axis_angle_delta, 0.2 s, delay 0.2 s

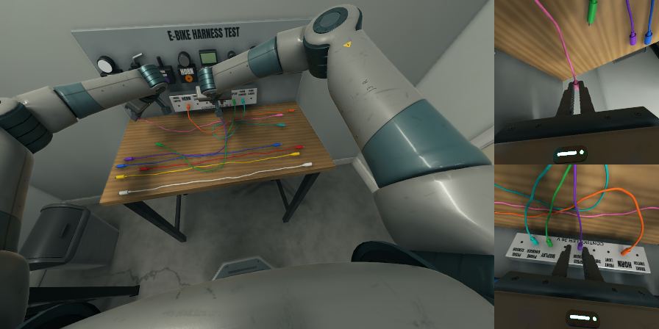R 838 5 108, 71 -3 -71, 4 100 0, 28. L 792 359 105, 32 63 -71, -89 45 0, 12. Base. Camera 130 -11 555, 58 -10 -81, -17 -99 0

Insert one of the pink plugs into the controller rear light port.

right position: -9.5 -6.2 2.2; rotation: 0.00 -0.01 -1.00 19.5
left position: -1.3 -9.5 2.3; rotation: 0.00 0.00 -1.00 15.4; gripper: 0.0
base: 0.0 0.0 0.0
